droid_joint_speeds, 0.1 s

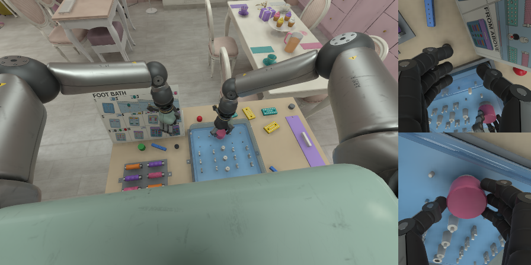R joints 88 29 -126 99 -54 -7 -135, 474 -170 83, 0 0 -100, 41 -91 0, 52, tips 0 -33 145, 23 29 146, 0 37 147, -23 30 147. L joints 86 21 -107 94 -72 -5 -44, 499 80 153, 0 0 -100, 89 -46 0, 32, tips 0 26 145, 23 -24 147, 0 -24 146, -23 -24 147. Torso joints 854. Base. Camera 120 -8 782, 46 -6 -89, -12 -99 0

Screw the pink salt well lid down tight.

[-0.22, 0.11, 0.34, -0.04, -0.24, -0.13, 1.62, 0.71, 0.000, 0.000, 0.000, 0.000, 0.000, 0.000, 0.000, -0.005, 0.009, 0.000, 0.000, 0.000, 0.00, 0.00, 0.00, 0.00, 0.00, 0.00, 0.00, 0.75, 0.000, 0.000, 0.000, 0.000, 0.000, 0.000, 0.000, 0.000, 0.000, 0.000, 0.000, 0.000, 0.000, 0.000, 0.000, 0.00]
